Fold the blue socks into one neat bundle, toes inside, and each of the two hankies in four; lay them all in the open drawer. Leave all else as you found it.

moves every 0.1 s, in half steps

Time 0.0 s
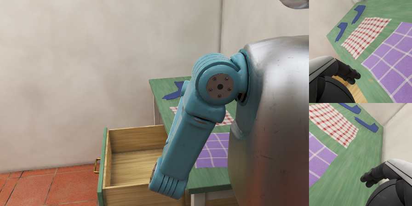C522 R623621493500600500502500600096t515488623i521606624m504606625e639616413 L531623481500600500497500400096t515512623i521394624m504394625e504615402

hold
Re512500503
Re531500510
Re543500513
hold
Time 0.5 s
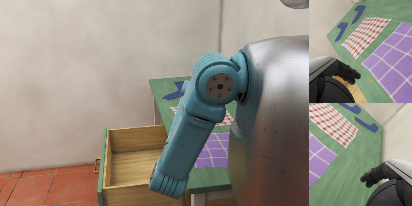C522 R623621493500600500502500600096t515488623i521606624m504606625e644616415 L531623481500600500497500400096t515512623i521394624m504394625e504615402

hold
hold
B499502498
B496510493
B492522486
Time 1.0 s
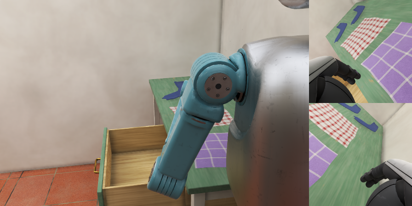C522 R623621492500600500503500600096t515488623i521606624m504606625e644616414 L531623481500600500496500400096t515512623i521394624m504394625e502615402

B488534478
B484544472
B482552467
B481556463
B480558461
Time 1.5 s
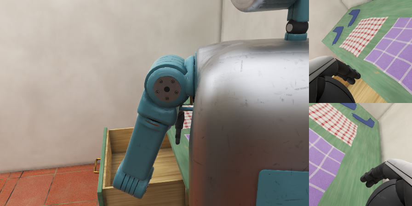C522 R608621479500600500516500599096t515488623i521606624m504606625e622616401 L515623479500600500484500401096t515512623i521394624m504394625e480615405

B480558462
B481555465
B483549468
B486540473
B490530480
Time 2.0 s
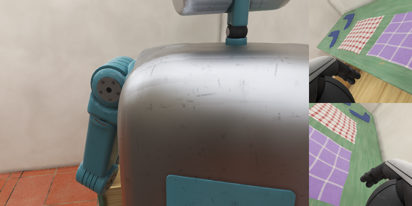C522 R592621468500600500528500596096t515488623i521606624m504606625e596616388 L500623480500600500472500404096t515512623i521394624m504394625e455615410

B493519487
hold
hold
hold
hold
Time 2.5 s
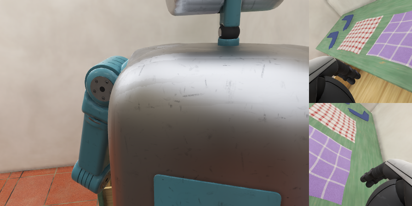C522 R591621467500600500529500596096t515488623i521606624m504606625e591616386 L499623480500600500470500405096t515512623i521394624m504394625e451615412

hold
hold
hold
R506504517500494500500t500502501i500498501m500497500e523496509 L514504516500504500500t500498501i500502501m500503500
R510510535500488500500t500508501i500492501m500492500e546488522 L528508532500508500500t500492501i500508501m500508500
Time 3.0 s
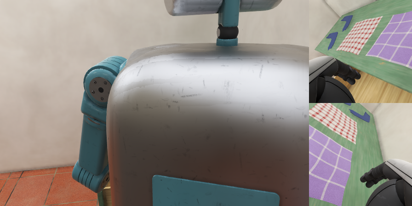C522 R591621468500600500528500596096t515488623i521605624m504606625e593615387 L499624481500600500469500405096t515512623i521395624m504394625e452615413

R519518557500482500500t500511501i500489501m500488500e565480532 L548512550500514500500t500489501i500511501m500512500
R523522573500476500500t500512500i500487500m500488500e576470539 L561516564500518500500t500488500i500513500m500512500
R526522582500472500500t500512500i500489500m500488500e583458546 L568518573500520500500t500488500i500511500m500512500
R526524584502472502500t500512500i500489500m500488500e581450548 L570518573500522498500t500488500i500511500m500512500
R526524582502474502500t500514500i500488500m500488500e563448548 L568516573500520498500t500486500i500512500m500512500
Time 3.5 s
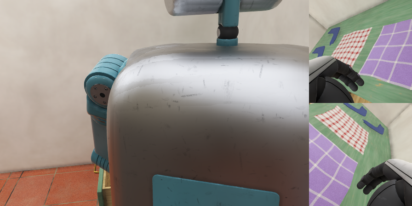C522 R597627489500600499504501600062t515508624i521585626m504586625e612606398 L517628500500600499453499412062t515492624i521415626m504415625e462612428

R527522576502474502500t500505500i500498500m500499500 L564516568502520498500t500495500i500502500m500501500
R521516563502478500500t501517498i500490499m500495499 L552514555502516498500t501483498i500510499m500505499
R513512546502484500500t500501500i500496500m500496500 L538510539502512500500t500499500i500504500m500504500
R505506525t500501500 L519504522t500499500
R503502508t500504500i500496500m500498500 L507500507500502498500t500496500i500504500m500502500
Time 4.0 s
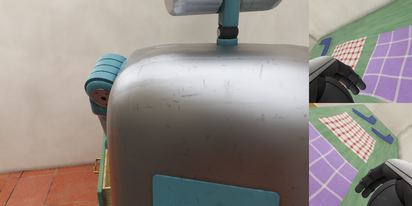C522 R602631501500600500490500600045t515517624i521577625m504579625e616597407 L527631511499600500444499417046t516483624i521423625m504421625e471607438

Rt500499500i500501500m500498500 Lt500501500i500499500m500501500
Ri500501500m500499500 L500500500i500499500m500501500
R500502500500498500500
hold
R500500500500500500500
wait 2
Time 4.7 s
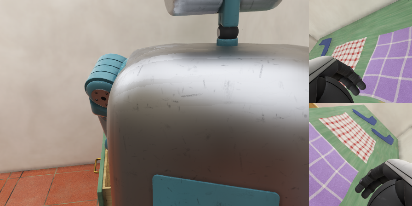C522 R602631501500600500490500599045t515517624i521577625m504578625e616597407 L527631511500600500444500417046t515483624i521423625m504422625e471607438

hold
R500498500e504506502 Le502508502
Re503512504 Le502514504
Re503514504 L500498500e501516508
Re503514504 Le501514508
Re505518507 Le501518510
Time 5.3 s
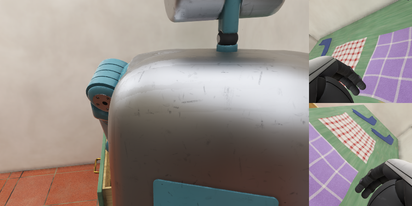C522 R602631501500600500490500599045t515517624i521577625m504578625e617600408 L527631511500600500444500417046t515483624i521423625m504422625e471610439

Re505520507 Le501520510
Re507522509 Le503522512
Re507524511 Le502524514
R500498500e507526513 L500498500e504526517
Re507528513 Le504528519
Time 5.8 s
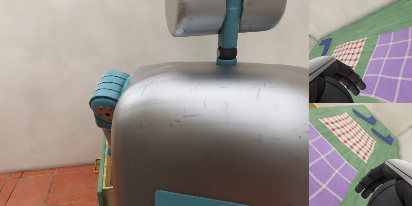C522 R602631501500600500490500599045t515517624i521577625m504578625e618607411 L527631511500600500444500417046t515483624i521423625m504422625e472616443

Re508530515 Le506530521
Re508530517 Le505530523
Re508532517 L500498500e507530523
Re508530519 Le507530525
Re508532521 Le509530525
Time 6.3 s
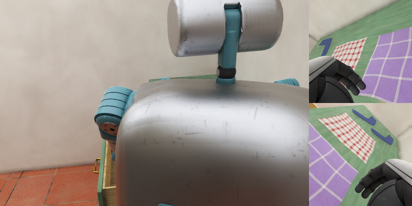C522 R602631501500600500490500599045t515517624i521577625m504578625e620615415 L527630510500600500444500417046t515483624i521423625m504423625e473624448

R500498500e508530521 Le509530527
Re507530523 Le511530527
Re507530523 Le511528529
Re507530525 Le511528529
Re507528525 Le512528532
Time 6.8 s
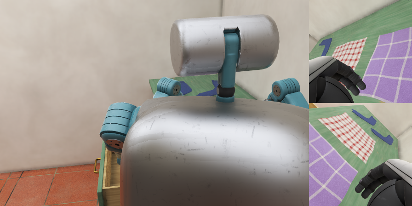C522 R602630501500600500490500599045t515517624i521577625m504578625e622623421 L527630510500600500444500417046t515483624i521423625m504423625e476632456

Re505528527 Le514528532
Re505528527 Le514526532
Re505526527 Le510522533
Re505524527 Le491514541
Re505524529 L500498500e470504549
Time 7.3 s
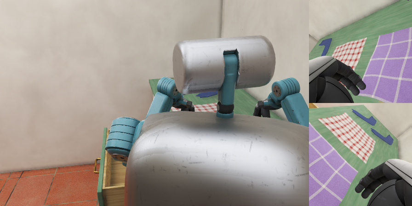C522 R602630501500600500490500599045t515517624i521577625m504578625e624631428 L527630510500600500444500417046t515483624i521423625m504423625e478639465

Re504526531 Le460496552
Re504524531 Le462494550
Re504524531 Le466492546
R500500500e502522532 Le471492543
Re504522533 L500502500e477494540
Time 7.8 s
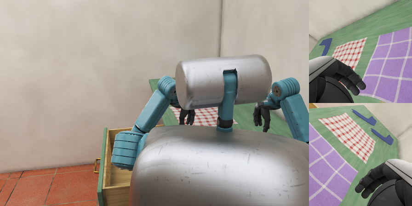C522 R602630501500600500490500599045t515517624i521577625m504578625e625637436 L527630510500600500444500417046t515483624i521423625m504423625e469637478

Re510518531 Le481496538
Re525508527 Le486496537
Re534502522 Le490498533
Re534498518 Le493496527
R500502500e529498514 Le491496523
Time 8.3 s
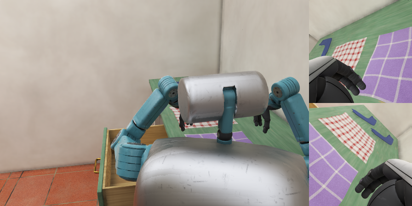C522 R602630501500600500490500599045t515517624i521577625m504578625e631639443 L527631510500600500444500417046t515483624i521423625m504423625e465636487

Re523498511 Le492496517
Re519498508 L502502502e494498515
R500502500e517498508 Le494498513
Re513500508
L500502500
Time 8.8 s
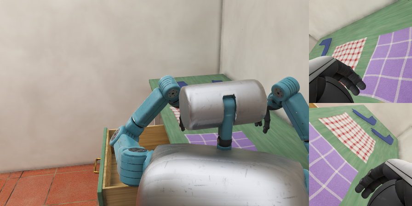C522 R602631501500600500490500599045t515517624i521577625m504578625e636639445 L527631511500600500444500417046t515483624i521423625m504423625e464635491

R500502500e507500505 Le495498505
hold
hold
hold
hold
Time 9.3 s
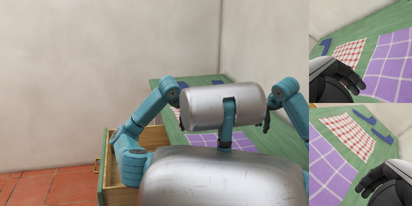C522 R602631501500600500490500599045t515517624i521577625m504578625e637638446 L527631511500600500444500417046t515483624i521423625m504423625e463635492

hold
hold
R500502502 L500502500
R497508508 L506508501500494500500
R494518513e506500497 L510516501502484500500e502500502
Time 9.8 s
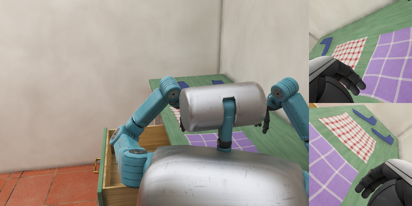C522 R601632502500600500490500599045t515517624i521577625m504578625e637639446 L528632511500600500447500415046t515483624i521423625m504423625e464635492

R491528521500502500500e513496493 L518526504502474500500e504496502
R491532527500504500500e513496493 L522532505500468500500e505492505
R488536529e509496495 L526538503500466500500e509486505
R488540529500502500500e509496495 L526538503500464500500e511482505
R488540531500502500500e506496497 L526538503500462500500e515478508
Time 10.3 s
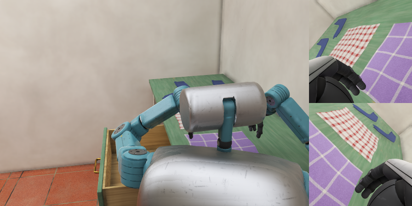C522 R598641509500600500492500600045t515517624i521577625m504578625e640638444 L534641512500600500475500403046t515483624i521423625m504423625e466632493

R488540531500502500500e498504500 L526540505500462500500e517476508
R488542529500504500500 L524542505500466500500e519480506
R489542525 L522542505500470498500e522484505
R492544519 L516542502500476498500e514488504
R494542515 L512542501500482500500e508492503
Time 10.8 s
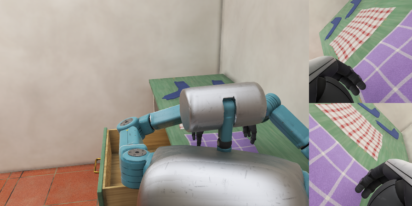C522 R596651515500600499494501600045t515517624i521577625m504578625e638641445 L539651513500600500501500400046t515483624i521423625m504423625e471627495

R497542508 L506540501e496492502
R500538502 L502538500e490494499
R500524500 L500524500e490496499
L500508500
hold
hold
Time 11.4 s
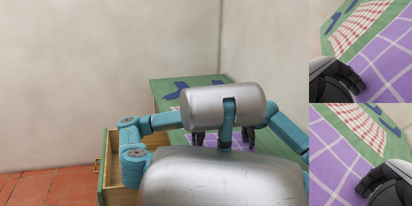C522 R595658516500600500494500600045t515517624i521577625m504578625e638645443 L539658513500600500505500400046t515483624i521423625m504423625e470626495

R500502500
R500504500 L500504500
R500508498 L500510500
R500510498 L500512500
R500512500 L500510500
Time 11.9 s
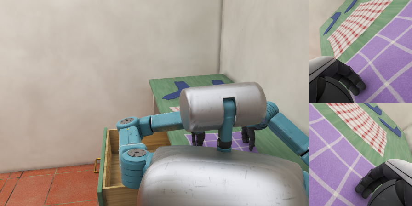C522 R595659516500600500494500600046t515517624i521577625m504578625e638645443 L539659513500600501505501400046t515484624i521423625m504423625e470626494

R502514500 L500512500498500500500
R502514500t500502500i500497500m500498500 Lt500498500i500503500m500502500
Rt500504500i500495500m500495500 Lt500496500i500505500m500505500
hold
Ri500495500m500495500 Lt500496500i500505500m500504500
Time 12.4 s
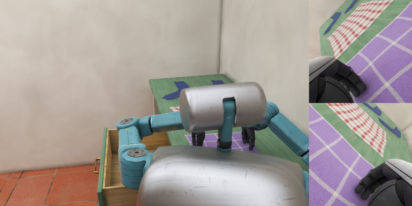C522 R595659516500600501494499600041t515518624i521575625m504573625e638646442 L539660513500600500505500400041t515482624i521426625m504427625e469627494

Rt500504500i500495500m500496500 Lt500496500i500505500m500504500
Ri500495500m500496500 Li500505500m500504500
Rt500504500i500494500m500496500 Lt500496500i500505500m500504500
R500512500t500504500i500494500m500496500 L500510500t500496500i500505500m500504500
Rt500504500i500494499m500496500 Lt500496500i500505500m500504500
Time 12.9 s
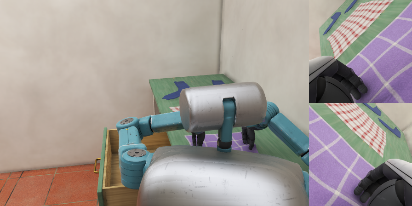C522 R595659516500600501494499600033t515521624i521571626m504567625e638646442 L539659513500600500505500400032t515479624i521432625m504432625e469627494

Rt500504500i500493499m500496500 Lt500496500i500505500m500504500
Rt500504500m500496500 Lt500496500i500505500m500504500
Rt500504500i500496500m500496500 Lt500495500i500505500m500504500
R502514502i500497500m500496500 L500512500i500505500m500504500
Rt500505500i500497500m500496500 Lt500495500i500505500m500504500
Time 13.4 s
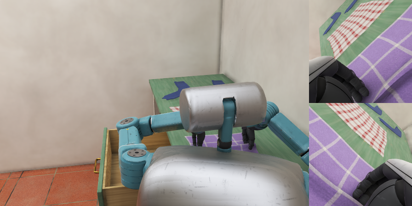C522 R595659516500600500494500600024t515523624i521564625m504561625e638645443 L540659513500600500505500400022t515475624i521439626m504438625e470627494

R502512502i500496500m500496500 Lt500495500i500506500m500504500
Rt500506500i500496500m500496500 Lt500494500i500506500m500504500
Rt500506500i500496500m500496500 Lt501494500i500506500m500504500
Rt500506500i500496500m500496500 Lt501494500i500506500m500504500
Rt500507499i500496500m500496500 Lt500494499i500506499m500504500
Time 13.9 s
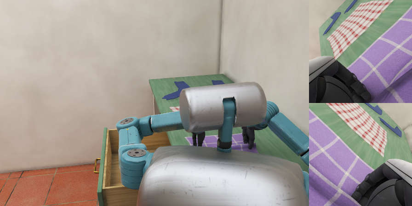C522 R595659516500600499494501600014t515527625i521558625m504555625e638645443 L540659513501600500505500400009t515470625i521446626m504444625e470627494

Rt500507499i500496500m500496500 Lt500493500i500507499m500505501
Rt500507499i500496500m500496500 L498512502i500506498m500505500
Rt500505500i500496500m500496500 Lt500493500i500504499m500505500
Rt500505500i500495500m500495500 L498512502t500491499m500506499
R500514500t500505500i500495500m500495500 Lt500494498i500499500m500501499
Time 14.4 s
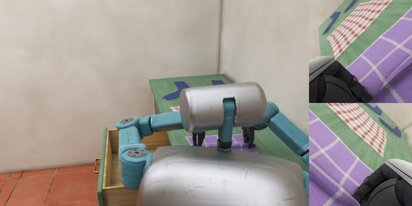C522 R595659516500600500494500600003t515533625i521552626m504550625e638645443 L540659512500600500505500400000t515465626i521452625m504452625e470627494

Rt500501500i500495499 Lt501489497i499503499m500502499
Rt500504499i500498499m500499499 Lt501487496i499506498m500502499
Rt501509498i500496499m500498499
R502514502t501511497i499495498m500497498
Rm500497499
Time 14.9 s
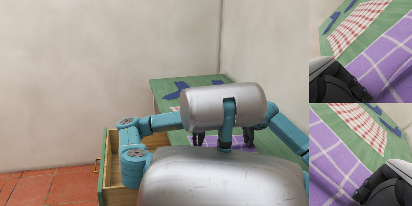C522 R595659516500600500494500600000t515535624i521549625m504548625e638645443 L540659512500600500505500400000t515464625i521451625m504452625e470627494

hold
hold
hold
R503492504500502500500 L501490506e500480502
R505470507500504500500 L503468512500502502500e500456504
R509440509500504500500 L506438517500504500500e500432502
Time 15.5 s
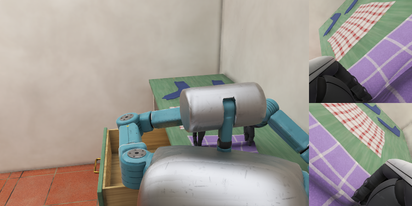C522 R596655517500600499496501600000t515535624i520549625m504547625e638644444 L540655514500600499504499400000t515464625i521451625m504452625e470622495

R509422509500506500500 L508422519500506500500e500420498
R513420512500510500500 L513418530500510500500e503422494
R514424514500514500500 L519424541500516500500e509444495
R518426514500520500500 L524426553500520500500e515460496
R520428515502526500500 L527426564502526500500e521468496
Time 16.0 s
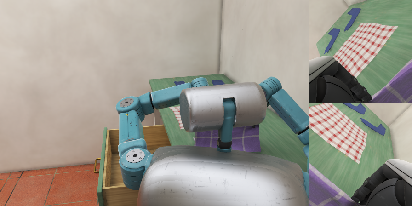C522 R600634520500600499509501600000t515535624i520549625m504547625e635630450 L545634525500600499491499400000t515464625i521451625m504452625e472605494

R522430517502528500500 L528430568502528500500e527472497
R520436517500528500500 L528438566500528500500e532476498
R517450512500522500500 L523450557500522498500
R513464508500516498500 L517464542502516498500
R507482505500510498500 L510482521502510500500
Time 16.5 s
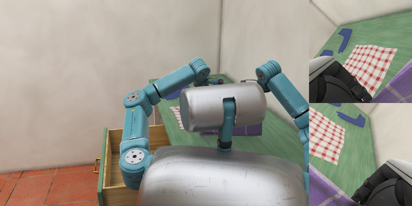C522 R604620523500600500529500596000t515535624i520549625m504547625e630618453 L551620539500600499471499404000t515464625i521451625m504452625e479599493

hold
R500500500
hold
hold
hold
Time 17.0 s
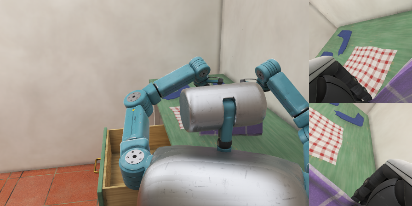C522 R604620523500600500530500596000t515535624i520549625m504547625e630617453 L551620539499600500470500405000t515464625i521451625m504452625e480599493

L500502502
R502502502
L502502500
hold
hold
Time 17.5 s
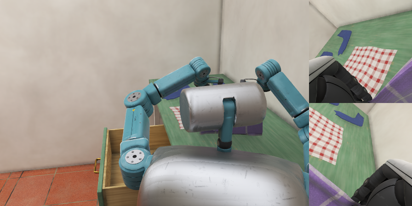C522 R605620524500600500529500596000t515535624i520549625m504547625e630617453 L551620539499600500470500405000t515464625i521451625m504452625e480599493

hold
hold
hold
hold
hold
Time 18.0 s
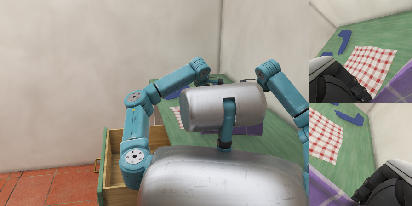C522 R605620524500600500529500596000t515535624i520549625m504547625e630617453 L551620539499600500470500405000t515464625i521451625m504452625e480599493

hold
hold
hold
hold
R496514483e517510492 L494514483
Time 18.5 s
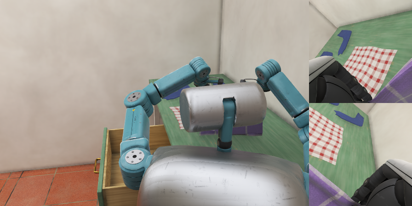C522 R605621523500600500529500596000t515535624i520549625m504547625e630617453 L551620539500600500470500405000t515464625i521451625m504452625e480599493

R490530465e534516482 L488530466
R486544448e548516473 L484542450
R481550439e554510466 L481550439
R480556433e557502463 L480556435
R480556433e553492460 L478556435
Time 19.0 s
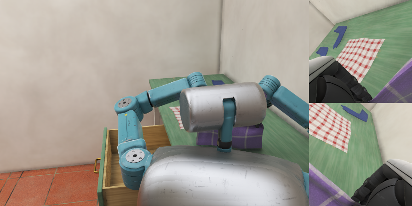C522 R600633509501600500529499596000t515535624i520549625m504547625e642620446 L546633524500600500470500405000t515464625i521451625m504452625e470605494

R480556431e547488461 L478556433
R480556431e541490465 L480556433
R480556433e532498472 L480558435
R480556433e523512479 L480556435
R480556431e518512482 L478556433
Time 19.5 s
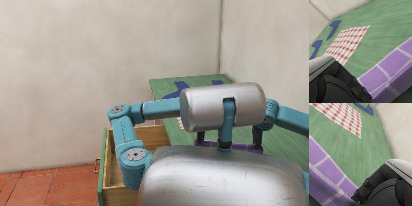C522 R595648490500600500529500596000t515535624i520549625m504547625e651619438 L541648506500600500470500405000t515464625i521451625m504452625e462612493

R480554433e516506484 L480554435
R483546444e509506489 L483548444498500500500
R487538454 L485538454t501489497
R491526471t501502499i501503500m500506500 L491526471t501496498i500498500m500494500
R496512485t500490500i501518502m500514500 L496512485t500510500i501483502m500486501
